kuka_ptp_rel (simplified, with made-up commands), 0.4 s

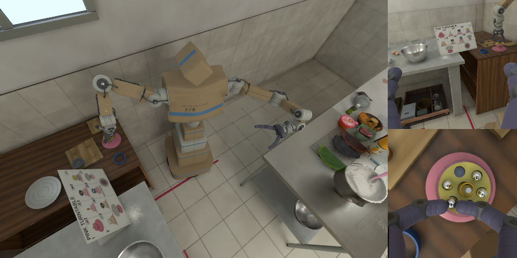R joints 20 124 -66 122 -52 -8 -50, 65 -647 88, -18 -31 -93, -87 49 0, 8, tips 0 -13 130, 0 11 131. L joints 84 59 -57 63 -84 68 114, 435 292 368, 8 -99 -7, -100 -7 -5, 126, tips 0 75 146, 0 -74 147. Torso joints 498. Base. Camera 786 -300 1235, -48 20 -85, 27 96 7

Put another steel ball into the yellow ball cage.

R: PTP_REL {A1 -0.33, A2 -1.78, A3 -1.18, A4 -0.86, A5 0.98, A6 -1.50, A7 -0.11}
R: GRIP(0.0)
